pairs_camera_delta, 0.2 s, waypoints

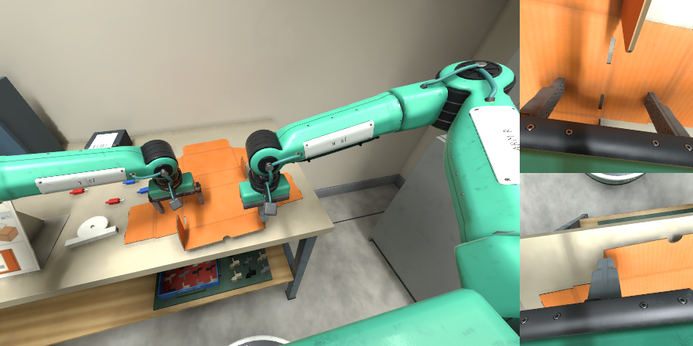R 11 114 550, 1 74 67, -96 19 -20, 0. L -243 99 644, -4 63 78, -96 20 -21, 109. Base. Camera 529, 0 -73 -68

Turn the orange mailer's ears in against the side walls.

R: position x=-5 y=-23 z=+10 rotation rx=-0.7 ry=+0.4 rz=-0.1 | L: position x=+0 y=+13 z=+10 rotation rx=-0.7 ry=+0.1 rz=+1.1 grip=+1 | base forward=+0 left=+0 turn_left=+0.0
